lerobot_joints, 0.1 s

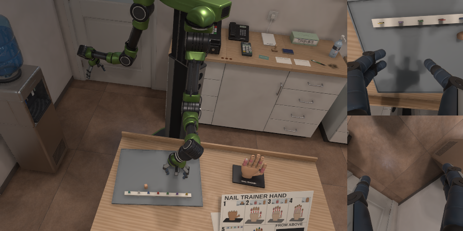R joints 59 12 79 -36 -111 -66, 248 -611 864, 0 0 -100, 100 0 0, 126, tips 0 -75 146, 12 74 147, -12 74 147. L joints 45 18 89 40 -108 96, 469 517 976, -2 2 -100, 62 -79 -3, 69, tips 0 44 145, 12 -43 147, -12 -42 147. Torso joints 735. Base. Camera 1063 1015 2182, -52 -48 -71, -72 69 6
{"right_j1.pos": 58.6, "right_j2.pos": 11.8, "right_j3.pos": 79.3, "right_j4.pos": -35.9, "right_j5.pos": -110.5, "right_j6.pos": -65.7, "right_grip.pos": 100, "right_thumb_x.pos": 0.0, "right_thumb_y.pos": -74.8, "right_thumb_z.pos": 145.6, "right_index_x.pos": 11.5, "right_index_y.pos": 73.6, "right_index_z.pos": 146.7, "right_middle_x.pos": -11.5, "right_middle_y.pos": 73.6, "right_middle_z.pos": 146.7, "left_j1.pos": 44.8, "left_j2.pos": 18.4, "left_j3.pos": 89.4, "left_j4.pos": 40.1, "left_j5.pos": -108.1, "left_j6.pos": 96.3, "left_grip.pos": 55, "left_thumb_x.pos": 0.0, "left_thumb_y.pos": 43.9, "left_thumb_z.pos": 145.3, "left_index_x.pos": 11.5, "left_index_y.pos": -42.8, "left_index_z.pos": 146.9, "left_middle_x.pos": -11.5, "left_middle_y.pos": -42.3, "left_middle_z.pos": 146.9, "t1.pos": 735.3, "forward.pos": 0.0, "left.pos": 0.0, "turn_left.pos": 0.0}

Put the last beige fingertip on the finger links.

{"right_j1.pos": 58.7, "right_j2.pos": 11.8, "right_j3.pos": 79.4, "right_j4.pos": -35.9, "right_j5.pos": -110.5, "right_j6.pos": -65.8, "right_grip.pos": 100, "right_thumb_x.pos": 0.0, "right_thumb_y.pos": -74.8, "right_thumb_z.pos": 145.6, "right_index_x.pos": 11.5, "right_index_y.pos": 73.6, "right_index_z.pos": 146.8, "right_middle_x.pos": -11.5, "right_middle_y.pos": 73.6, "right_middle_z.pos": 146.8, "left_j1.pos": 36.4, "left_j2.pos": 23.2, "left_j3.pos": 77.0, "left_j4.pos": 40.1, "left_j5.pos": -105.7, "left_j6.pos": 87.2, "left_grip.pos": 55, "left_thumb_x.pos": 0.0, "left_thumb_y.pos": 43.7, "left_thumb_z.pos": 145.3, "left_index_x.pos": 11.5, "left_index_y.pos": -43.2, "left_index_z.pos": 146.9, "left_middle_x.pos": -11.5, "left_middle_y.pos": -42.6, "left_middle_z.pos": 146.9, "t1.pos": 735.3, "forward.pos": 0.1, "left.pos": -0.1, "turn_left.pos": 0.0}
